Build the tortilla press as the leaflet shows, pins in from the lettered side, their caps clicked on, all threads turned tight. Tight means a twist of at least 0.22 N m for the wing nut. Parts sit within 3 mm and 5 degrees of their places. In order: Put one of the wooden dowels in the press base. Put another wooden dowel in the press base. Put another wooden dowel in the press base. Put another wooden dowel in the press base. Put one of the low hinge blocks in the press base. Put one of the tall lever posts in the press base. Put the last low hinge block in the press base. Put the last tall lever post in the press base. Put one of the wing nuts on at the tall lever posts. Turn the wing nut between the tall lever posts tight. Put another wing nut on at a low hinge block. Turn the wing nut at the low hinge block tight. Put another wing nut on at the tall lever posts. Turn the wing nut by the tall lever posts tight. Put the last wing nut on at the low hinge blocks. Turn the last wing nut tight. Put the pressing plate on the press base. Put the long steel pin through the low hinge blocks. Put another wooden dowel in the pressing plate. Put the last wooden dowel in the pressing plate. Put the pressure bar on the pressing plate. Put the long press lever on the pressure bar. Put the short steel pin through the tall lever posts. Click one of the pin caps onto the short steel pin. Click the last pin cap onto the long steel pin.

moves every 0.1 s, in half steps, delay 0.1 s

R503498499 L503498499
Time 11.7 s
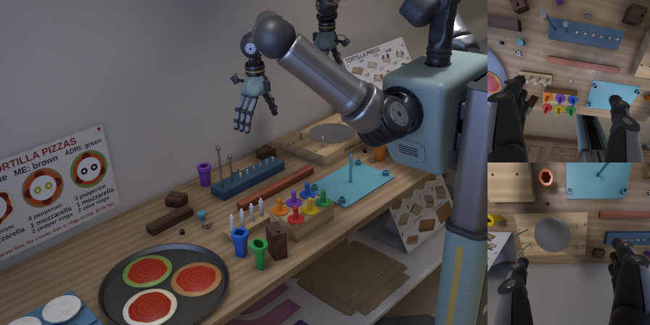C528 R564650700500600499430500428126t500425645i523574647m500574647r477574647e641570689 L501658624500600499570500572126t500576645i523426647m500426647r477426647e515575550

R503494499 L503494499
R503484499e494488501 L503484499e499486504
R504470498e494472501 L503470499e499470504
R504458498e496460499 L504458498e499460504
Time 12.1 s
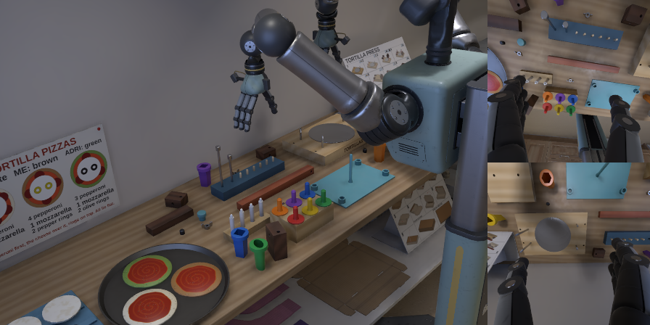C528 R564645700500600499430500428126t500425645i523574647m500574647r477574647e641567689 L501653624501600499570500571126t500576645i523426647m500426647r477426647e515572550

R504448498e493456496 L504448498e501456506
R501448498e493456496 L503448499e501456506
R501452498e494458498 L501452498e501458506
R503458499e494460501 L501456498e501458506
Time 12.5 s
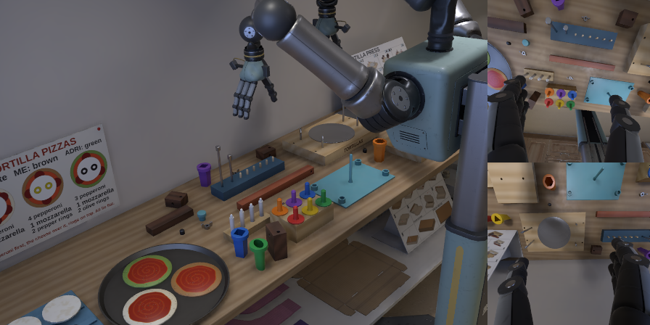C528 R564635700500600499430500428126t500425645i523574647m500574647r477574647e640557688 L501644624501600499570500571126t500576645i523426647m500426647r477426647e515562550

R503460499e494462501 L503458499e498460506
R503458499e494462501 L503458499e498460506
R504456498e496460499 L503456499e499460504
R502458497e496460499 L503456499e501460506
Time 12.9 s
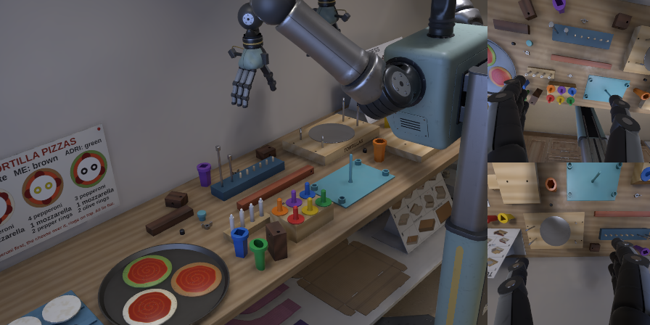C528 R564625701500600499430500428126t500425645i523574647m500574647r477574647e641548688 L501633624501600499570500571126t500576645i523426647m500426647r477426647e515553550

R502460497e493462500 L504458498e498460506
R503460499e494462501 L504460498e498460506
R503466499e495464504 L503468499e496464507
R503478499e496474507 L501478498e494472506
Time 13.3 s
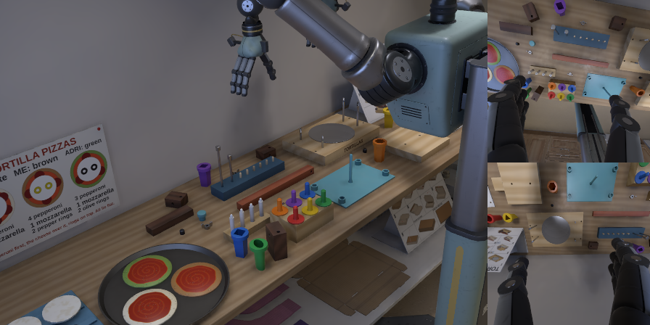C528 R564618700500600499430500428126t500425645i523574647m500574647r477574647e640539688 L501626624501600499570500571126t500576645i523426647m500426647r477426647e515544550

Re495490504
L503498499
hold
hold
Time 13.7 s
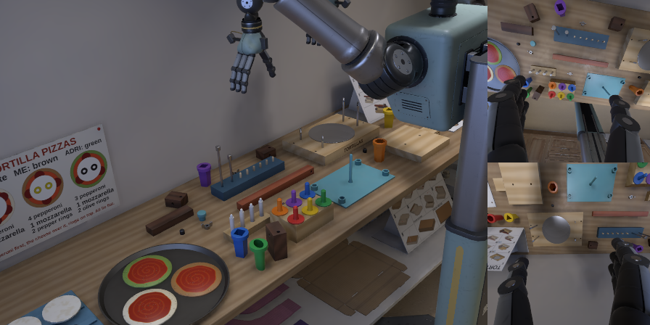C528 R564617701500600499430500428126t500425645i523574647m500574647r477574647e640537689 L501625624501600499570500572126t500576645i523426647m500426647r477426647e515543550

hold
Ri500501499r500501499
Ri500508497r500508497
Ri500517492r500517492
Ri500524486r500524486
Ri500519488r500519488
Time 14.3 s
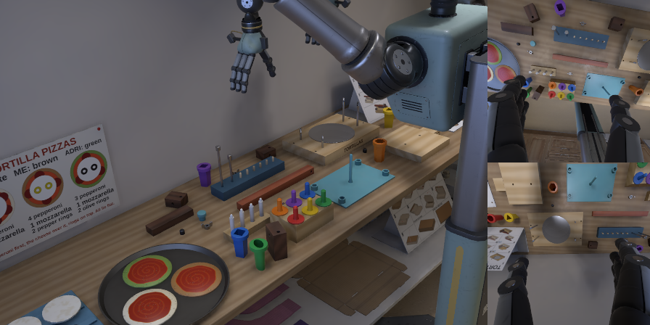C528 R564617700500600499430500428126t500425645i523585642m500574647r477585642e641537689 L501625624501600499570500571126t500576645i523426647m500426647r477426647e515543550

Ri500513490r500513490
hold
hold
hold
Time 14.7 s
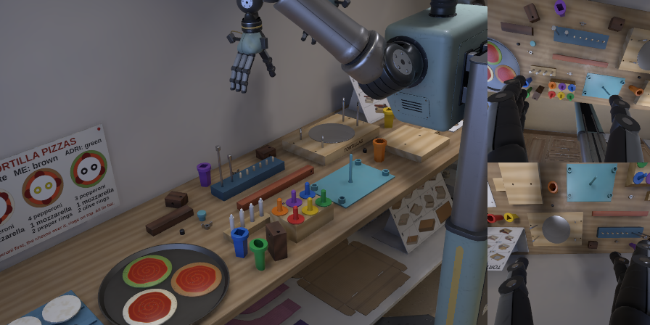C528 R564617700500600499430500428126t500424645i523602630m500574647r477602630e641537689 L501625624501600499570500571126t500576645i523426647m500426647r477426647e515543550

R490502493500502500500t500503500m500498500 L501512496500490500500
R476510486500506500500t500506500m500494500 L498524492500478500500
R461542479498518499500t500509500m500491500 L494528484500462500500
R449572475497532501500t500510500m500490500 L491524482502448501500
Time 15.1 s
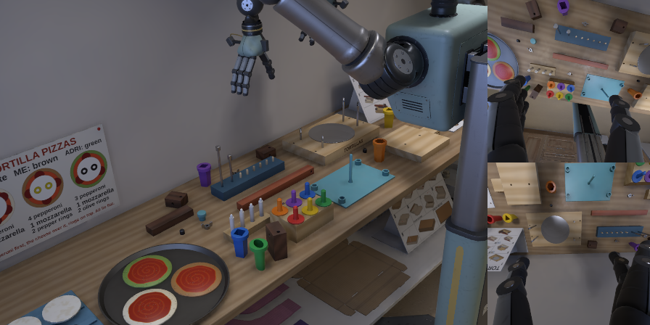C528 R560621698500600499426500433119t500430645i523602629m500567647r477602629e635540689 L501629622500600499558501582126t500576645i523426647m500426647r477426647e512546549

R446590476496538499500t500510500m500490500 L491524482500440500500
R449590475496538499500t500508500m500490500 L493524481500440500500
R452588477497538501500t500507499m500489499e443558512 L493522481500440500500
R454588476496540502500t500506499m500489499e444560508 L495520479500438500500e489518488
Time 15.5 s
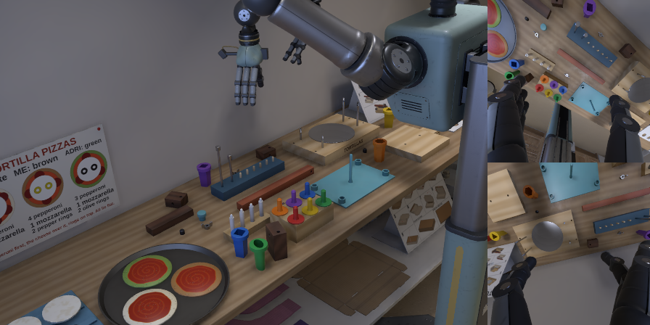C528 R547641693501600496410499457096t500441646i523602629m500555647r477602629e622552693 L498635618501600499516500599126t500576645i523426647m500426647r477426647e508551545

R455590474496540502500t500506500m500489500 L495520479500438500500e489516488
R454592476496540502500t500507500m500490500 L493522481500440500500e488518489
R452590477496538502500t500508500m500489500 L492522480500440500500
R452590477496538502500t500509500m500489500 L492522480500440500500
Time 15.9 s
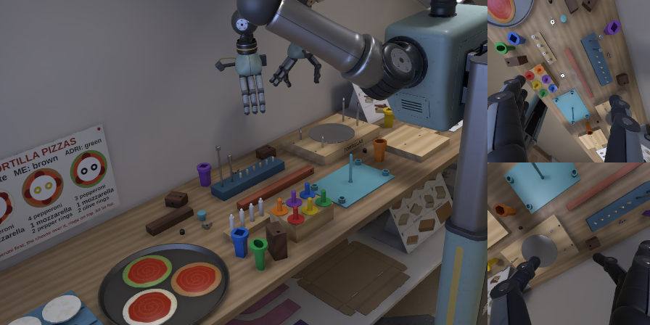C528 R536662687499600492401498487076t500447645i523602629m500542646r477602629e611567694 L496640614501600500470500595126t500576645i523426647m500426647r477426647e506555541

R454590476498538503500t500509500m500488500 L492522480500440500500
R455592477498540503500t500509500m500488500 L493522481500440500500
R455592477497540505500t500509500m500488500 L493520481500440500500
R455592477497540505500t500509500m500488500e458576476 L495520479500438500500e492516490
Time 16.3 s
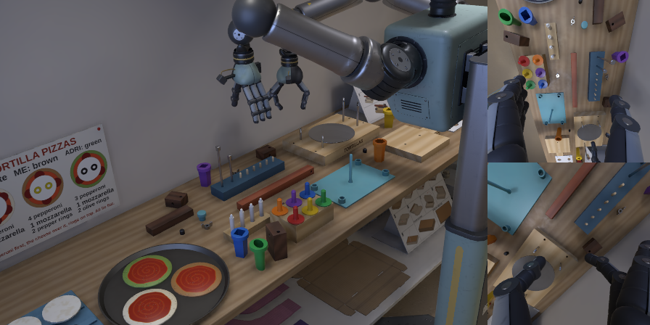C528 R527679683496599491401497513056t500456645i523602629m500530647r477602629e601584692 L494645610501600500435500576126t500576645i523426647m500426647r477426647e503560537

R457592478497538505500t500509500m500495500 L493520481499438502500e494514491
R457592478497536505500t500510500m500495500 L493522481500440500500e493518493
R459590479498532503500t500511500m500497500 L492522480500440500500e492520490
R464586483499526504500t500512499 L493522478500438500500e492520490
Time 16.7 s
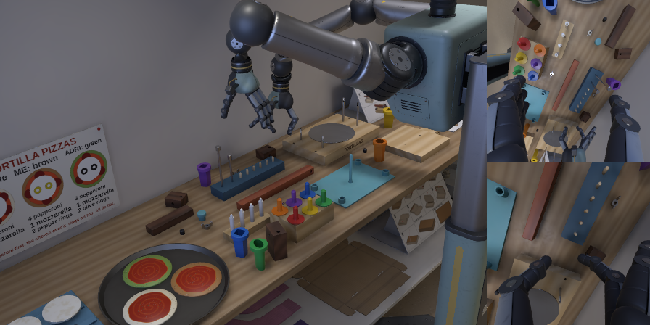C528 R516700678491599490409496541037t500466645i523602629m500521647r477602629e592600685 L491650606500600500408500540126t500576645i523426647m500426647r477426647e502564534

R476566489t500506500 L493520478500440500500
R492544494501504503500t500507498i500499501m500488496r500499501 L492518480500444500500
R499522497t500501500i500500499m500499500r500500499 L492512480500458500500
R504508501t500504500m500502501 L493504481500476500500
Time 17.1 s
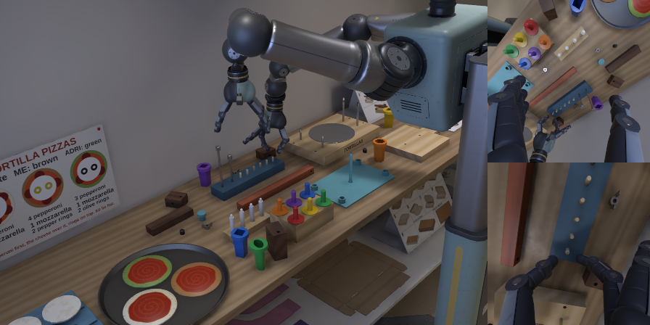C528 R511713675489599490413495549022t500475645i523602630m500514645r477602630e589609679 L488655601500600500400500498126t500576645i523426647m500426647r477426647e501568530

Rt500504499i500500499m500498499r500501499 L497500486
R504500501t500512497i500499501m500485494r500499501
Rt500502500i500504497m500503500r500503497
Rt500500501i500503497m500507503r500504496
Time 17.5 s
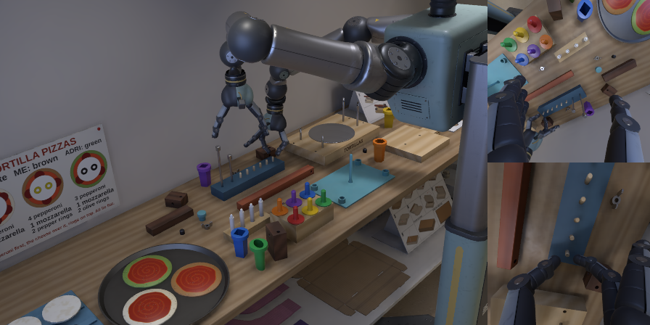C528 R511714676489599491413495549009t500482643i523598633m500509643r477599632e589610679 L487655599500600500400500491126t500576645i523426647m500426647r477426647e501569528

Ri500504496
Ri500504496r500503498
Ri500504496m500502500
Rr500503497
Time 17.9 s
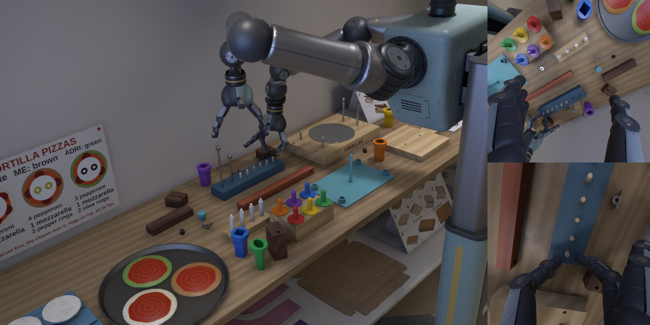C528 R511714676489599491413495549021t500480645i523599633m500518647r477601631e589610679 L487655599500600500400500491126t500576645i523426647m500426647r477426647e501569528

R507496500 L504496501
R510496500 L507494500
hold
Ri500504496
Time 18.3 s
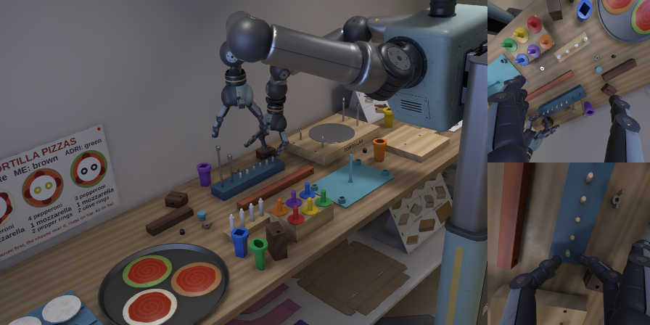C528 R512714676489599491413495549022t500480645i523598633m500519646r477603629e589609680 L488655599500600500400500491126t500576645i523426647m500426647r477426647e501569528

hold
hold
R502512497
R502524494i500504496
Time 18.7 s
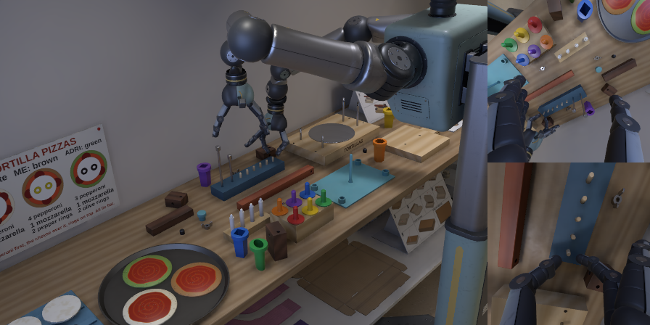C528 R512715675489599491413495549022t500480645i523598633m500519646r477603629e589610679 L488655599500600500400500491126t500576645i523426647m500426647r477426647e501569528

R503524495
R503514499
R504510501500500500500
R504506501i500504496
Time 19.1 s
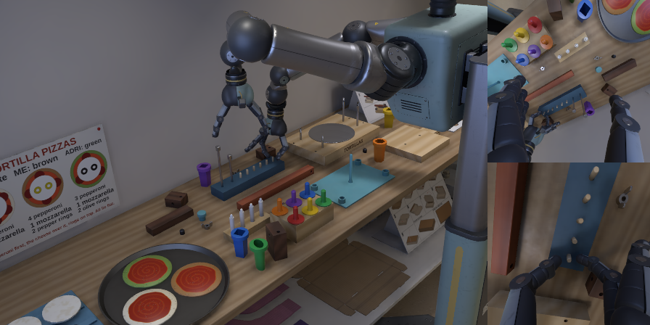C528 R512719675489599491413495549022t500480645i523598633m500519646r477603629e588614677 L488655599500600500400500491126t500576645i523426647m500426647r477426647e501569528

R504502498
hold
R504498501
Ri500504496
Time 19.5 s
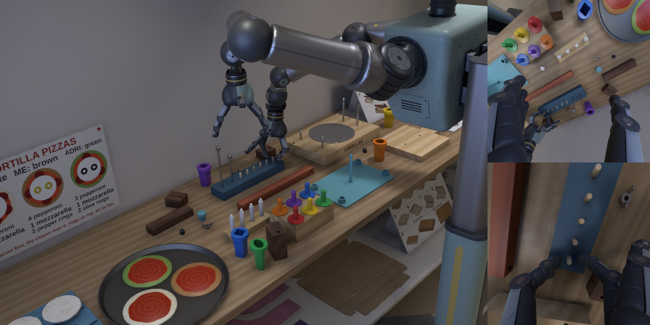C528 R512720675489599491413495549022t500480645i523597634m500519646r477603629e588614677 L488655599500600500400500491126t500576645i523426647m500426647r477426647e501569528

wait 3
R504498501500502500500i500504497
hold
hold
Rt500501500i500504496m500499500
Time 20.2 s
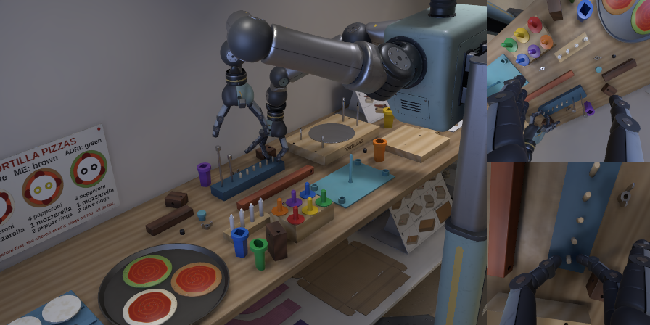C528 R512720675489599491413495549022t500480645i523599632m500519646r477603629e588614677 L488655599500600500400500491126t500576645i523426647m500426647r477426647e501569528

Rt500505500m500495500
hold
Rm500495500
Rt500505500m500495500
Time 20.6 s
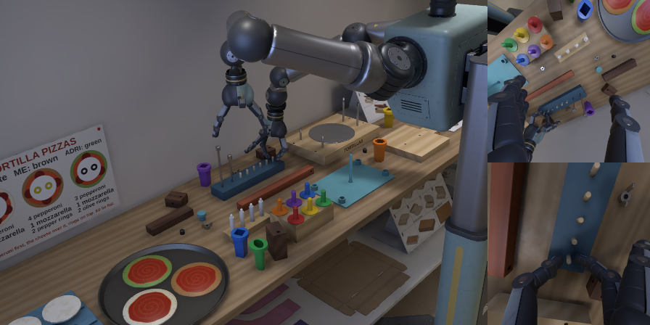C528 R512720675489599491413495549013t500484645i523599633m500515646r477603629e588614677 L488655599500600500400500491126t500576645i523426647m500426647r477426647e501569528

Rm500495500
Rt500504500m500495500
Rt500505500m500495500
Rt500501500m500499500
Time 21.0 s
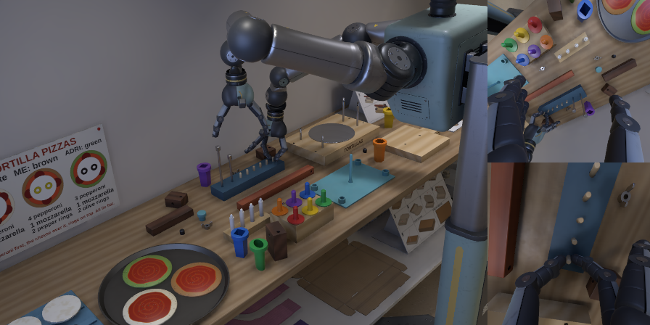C528 R512720675489599491413495549005t500487645i523598633m500510647r477603629e588614677 L488655599500600500400500491126t500576645i523426647m500426647r477426647e501569528

Rt500503498i500503497m500494497r500498502
Rt500505497i500499500m500490495r500494505
Ri500496503
Rt500506498i500495504r500494505
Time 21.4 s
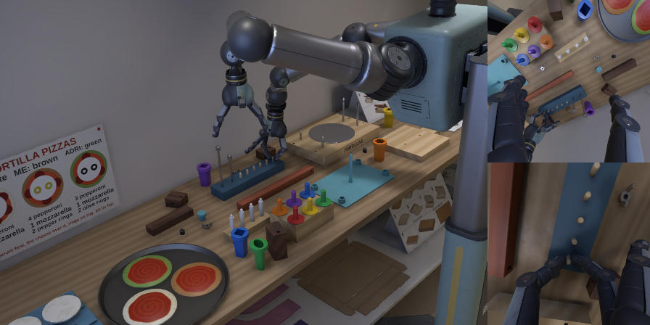C528 R512720675489599491413495549003t500488644i523594636m500509646r477598633e588614677 L488655599500600500400500491126t500576645i523426647m500426647r477426647e501569528

Ri500496503r500494505
Rr500493505
Ri500498501r500493505
Rr500493504
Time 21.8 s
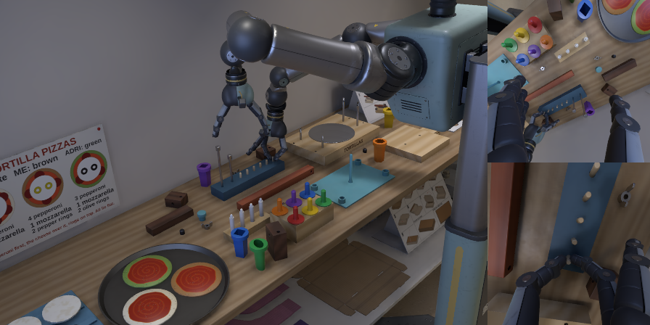C528 R512720675489599491413495549003t500488644i523589640m500509646r477590639e588614677 L488655599500600500400500491126t500576645i523426647m500426647r477426647e501569528

R504492501i500499501r500493504
R504484501i500496502r500494504
R506474499r500493503
R506472499
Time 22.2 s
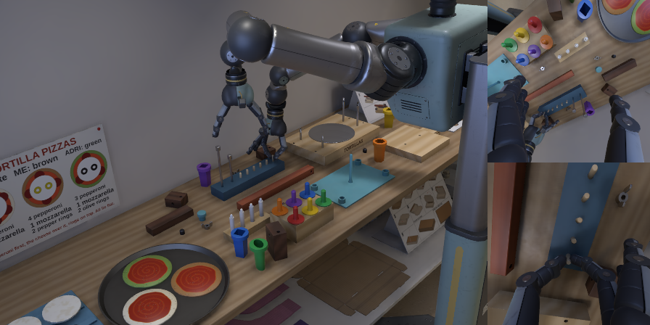C528 R512717675489599491413495549003t500488645i523586642m500509646r477583643e588612678 L488655599500600500400500491126t500576645i523426647m500426647r477426647e501569528

R506478499i500497502r500498501
R506486499i500496502r500497501
R504492501
hold
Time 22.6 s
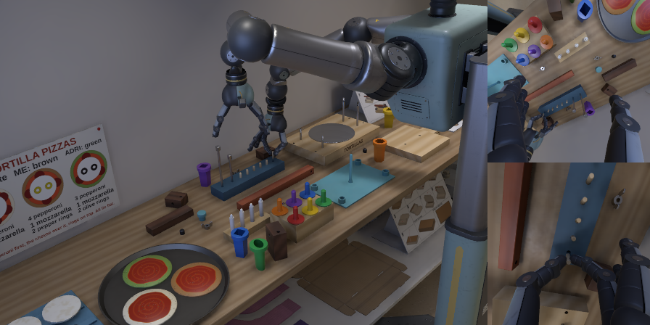C528 R512714675489599491413495549003t500488645i523581644m500509646r477578645e589610679 L488655599500600500400500491126t500576645i523426647m500426647r477426647e501569528

hold
Ri500498501
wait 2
R514478507
R525458520
R544450539e535456552
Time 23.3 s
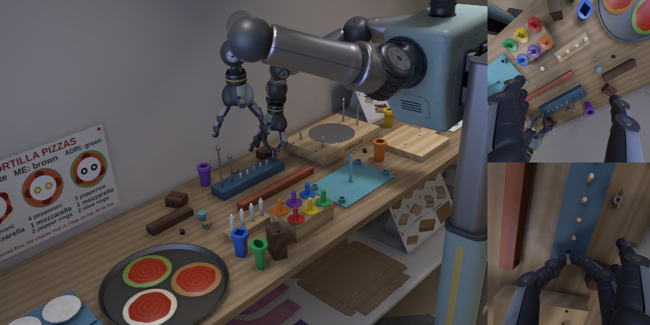C528 R514710677489599491413495549003t500488645i523579645m500509646r477577645e591607683 L488655599500600500400500491126t500576645i523426647m500426647r477426647e501569528

R562454554500502500500
R574456565
R574460565498502499500
R573462566
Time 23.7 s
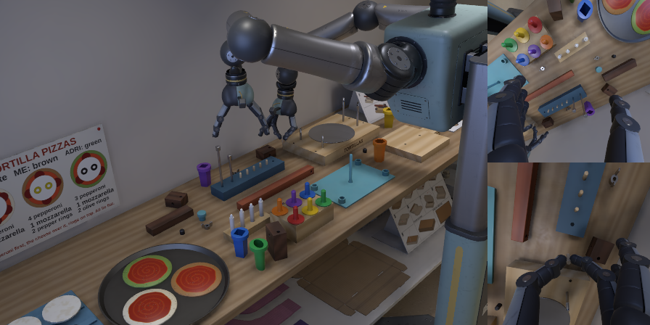C528 R526702688488599491414494550003t500488645i523579645m500509646r477577645e605598699 L488655599500600500400500491126t500576645i523426647m500426647r477426647e501569528

R572466565e562470547
R573468566e562468540
R573468566500502500500e566472538
R575468568
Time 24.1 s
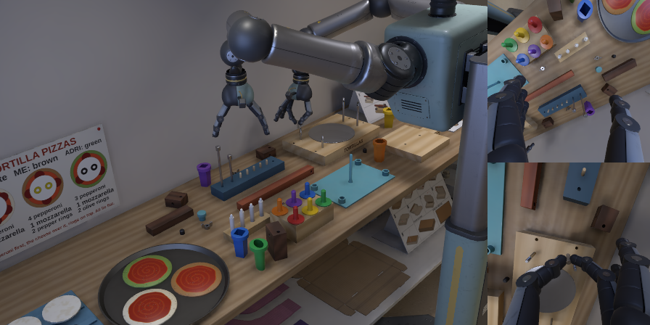C528 R541695703489599491414495551003t500488645i523579645m500509646r477577645e621591709 L488655599500600500400500491126t500576645i523426647m500426647r477426647e501570528

R577468569498502499500
R575472568
R573474566
R574474569500502500500e559480516
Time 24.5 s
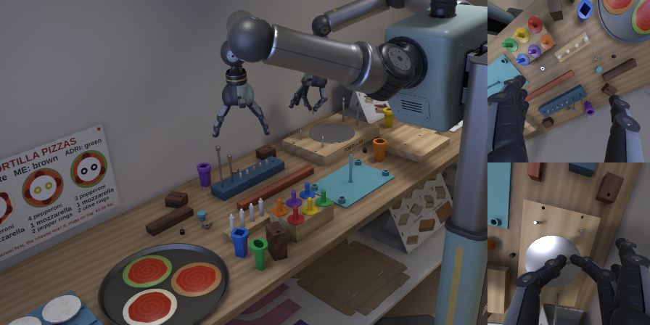C528 R557688718488599491415495552003t500488644i523579645m500509646r477577645e636588715 L488655599500600500400500491126t500576645i523426647m500426647r477426647e501569528

R575476568
R575478568
R575482568501502498500
R576486570
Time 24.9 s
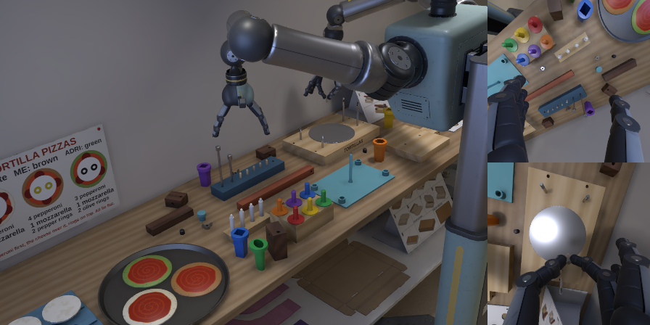C528 R572684733488599491415495553003t500488644i523579645m500509646r477577645e650585718 L488655599500600500400500491126t500576645i523426647m500426647r477426647e501569528

R577494569500502500500
R572508568
R570524564
R557552551500502500500
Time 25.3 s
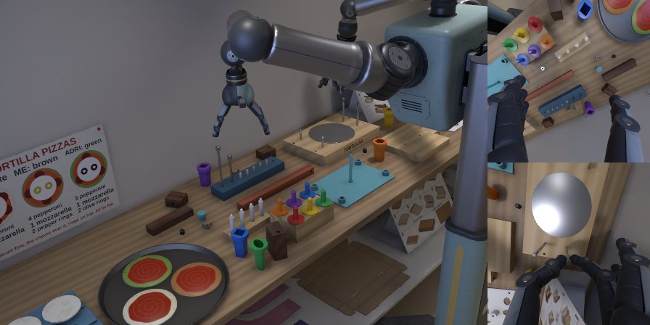C528 R588684749488599491416495554003t500488644i523579645m500509646r477577645e659587719 L488655599500600500400500491126t500576645i523426647m500426647r477426647e501569528

R540576537
R524590521
R510590509
R504574501e481552499
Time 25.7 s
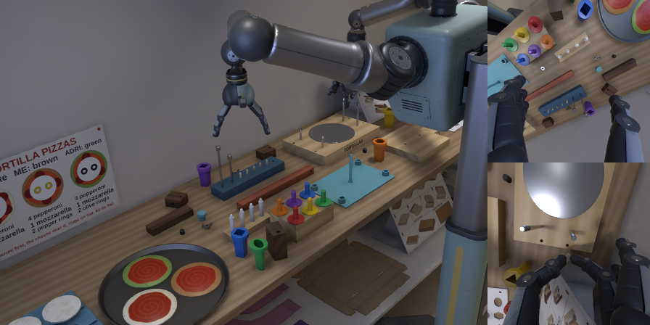C528 R596701756488599491416495555003t500488644i523579645m500509646r477577645e657597720 L488655600500600500400500491126t500576645i523426647m500426647r477426647e501569528

R501550498e486544500
R502526497e489524502
R502510497
R499502497
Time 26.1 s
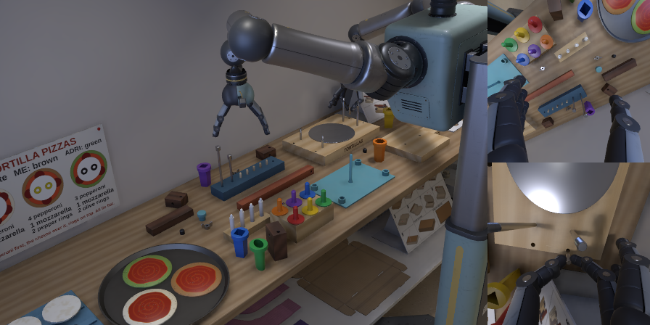C528 R596711757488599491416495555003t500488644i523579645m500509646r477577645e656603720 L488655599500600500400500491126t500576645i523426647m500426647r477426647e501569528

R501500498
hold
hold
hold
R502498497
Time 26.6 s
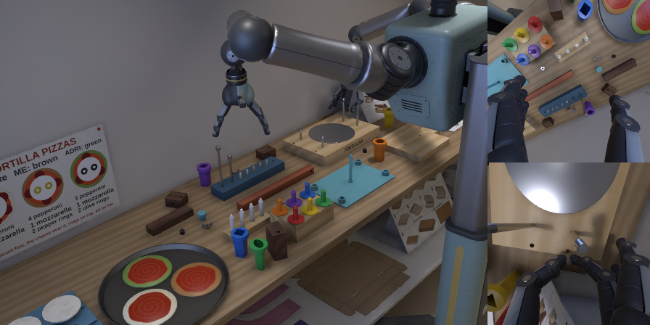C528 R596712757488599491416495555003t500488644i523579645m500509646r477577645e656603720 L488655599500600500400500491126t500576645i523426647m500426647r477426647e501569528

R501498496
hold
hold
hold
R499506497
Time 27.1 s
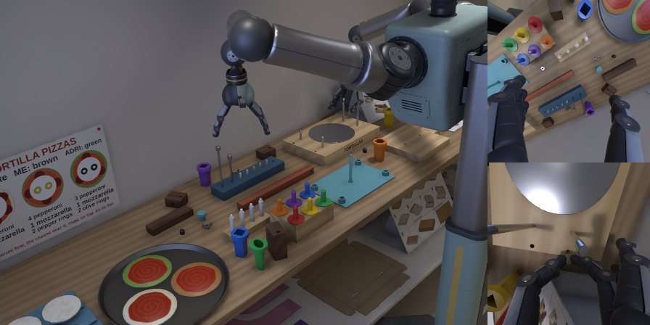C528 R596712756488599491416495555003t500488644i523579645m500509646r477577645e656603720 L488655599500600500400500491126t500576645i523426647m500426647r477426647e501569528

R498512496
R499510494
R499504497
R499502497
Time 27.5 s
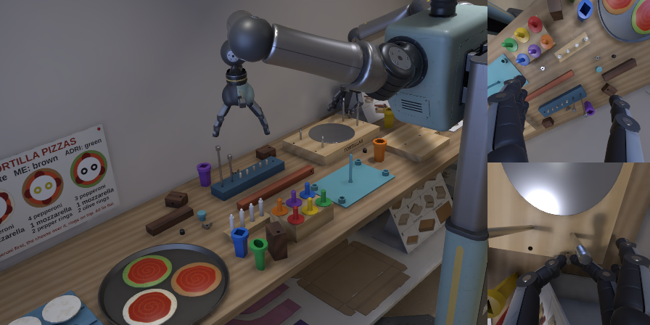C528 R595714756488599491416495555003t500488644i523579645m500509646r477577645e655604720 L488655599500600500400500491126t500576645i523426647m500426647r477426647e501569528

hold
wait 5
R503500499
R504502501
R504502501
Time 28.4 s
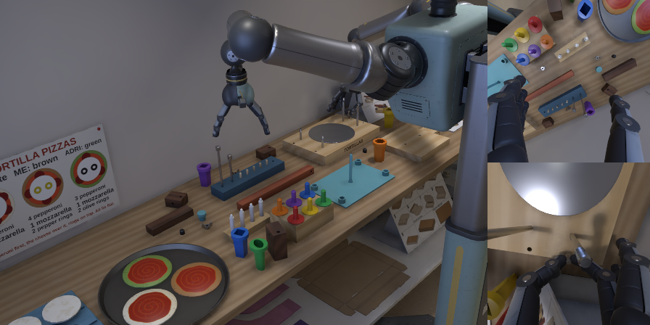C528 R595714756488599491416495555003t500488644i523579645m500509646r477577645e655605720 L488655599500600500400500491126t500576645i523426647m500426647r477426647e501569528

R503502499498500499500
R503502499
R503502499
R504504498
